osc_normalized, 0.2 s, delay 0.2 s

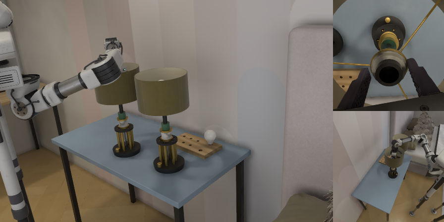R 663 154 343, 1 0 -100, -50 87 0, 59. Base. Camera 219 -1377 802, 39 85 -35, 89 -44 -8

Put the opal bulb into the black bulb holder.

[-0.007, -0.007, 0.180, 0.005, -0.004, -0.013, -0.07, 0.000, 0.000, 0.000]
